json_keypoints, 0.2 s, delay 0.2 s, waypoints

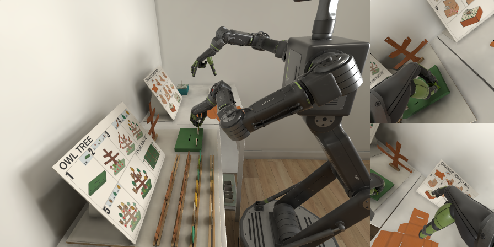R 476 -296 274, 0 0 -100, 100 8 0, 96, tips 15 -12 123, 24 105 124, 6 106 125, -10 40 66, -21 39 60. L 488 -90 65, 7 0 -100, -100 -5 -7, 0, tips 15 -41 124, 24 -54 125, 6 -53 125, -10 -43 56, -22 -41 51. Base. Camera 339 877 554, 20 -87 -44, -98 -19 -7
{"right": {"points": [476.1, -296.4, 394.2, 418.5, -301.0, 274.1, 534.2, -292.0, 274.3], "thumb": [15.0, -12.3, 123.0], "index": [23.9, 105.4, 124.4], "middle": [6.1, 106.3, 125.3], "ring": [-9.6, 39.9, 66.5], "little": [-21.0, 38.5, 59.9]}, "left": {"points": [479.6, -89.4, 184.4, 478.5, -90.1, 64.0, 498.4, -89.1, 65.5], "thumb": [15.2, -40.6, 123.9], "index": [24.1, -53.6, 125.2], "middle": [6.5, -53.1, 125.1], "ring": [-9.7, -42.6, 55.7], "little": [-21.8, -41.5, 50.6]}, "base": [0.0, 0.0, 0.000]}

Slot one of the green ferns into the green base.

{"right": {"points": [476.2, -295.5, 394.7, 418.6, -300.3, 274.6, 534.3, -291.2, 274.8], "thumb": [14.9, -12.0, 123.1], "index": [22.6, 105.6, 124.2], "middle": [5.4, 106.3, 125.3], "ring": [-9.7, 39.9, 66.7], "little": [-21.1, 38.6, 60.2]}, "left": {"points": [479.5, -89.4, 178.4, 478.5, -90.1, 58.0, 498.5, -89.1, 59.5], "thumb": [17.0, -59.7, 115.9], "index": [22.2, -45.6, 121.5], "middle": [5.4, -43.7, 119.6], "ring": [-9.8, -42.8, 55.4], "little": [-21.1, -40.7, 51.2]}, "base": [-0.2, 0.1, 0.000]}
